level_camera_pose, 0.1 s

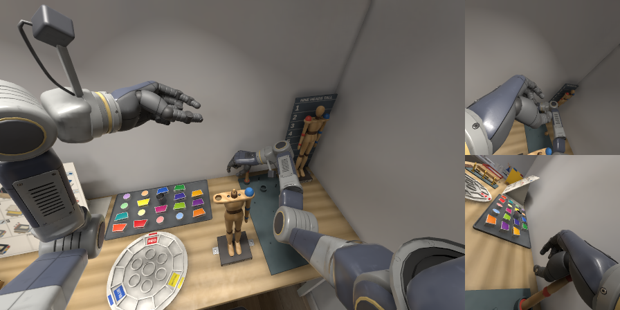R 6 605 532, -42 90 9, -89 -43 11, 15, tips 15 26 125, 15 68 125, 7 43 74, -10 41 66, -22 39 59. L -74 177 316, 89 42 19, 21 0 -98, 20, tips 15 -22 124, 15 -71 126, 7 -43 74, -10 -40 66, -21 -39 60. Base. Camera 1498, 0 68 73, 100 0 0
R502651383458590509411457511015t500500500i500500500m500500500r500500500l500500500 L481544329589542519521500402020t500500500i500500500m500500500r500500500l500500500 B500500500

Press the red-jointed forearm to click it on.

R501650383453588507413453512015 L482544330589542519521500402020i500500499r500500499
